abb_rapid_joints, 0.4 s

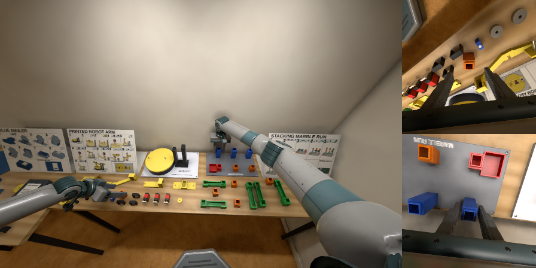R joints 59 15 -68 52 59 -81 39, 735 -166 64, 0 0 -100, 10 100 0, 45. L joints 25 75 -61 111 58 -39 9, 486 427 81, 35 -23 -91, 54 84 0, 77. Torso joints 884. Base. Camera 139 -3 813, 72 -5 -69, -6 -100 0
T_ROB_R: MoveAbsJ [59.3,15.3,-68.3,51.6,59.0,-81.0,38.6], vmax, fine, tool0;
T_ROB_R: g_MoveTo 45.0;
T_ROB_L: MoveAbsJ [25.0,75.2,-61.4,111.3,57.7,-38.7,8.5], vmax, fine, tool0;
T_ROB_L: g_MoveTo 77.3;
Set_torso [883.5];
Set_base [0.0,0.0,0.0];

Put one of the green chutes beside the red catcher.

T_ROB_R: MoveAbsJ [60.6,17.1,-67.6,56.2,59.7,-84.3,40.3], vmax, fine, tool0;
T_ROB_L: MoveAbsJ [25.0,75.2,-61.4,111.4,57.6,-38.7,8.6], vmax, fine, tool0;
Set_base [0.0,-0.1,0.0];
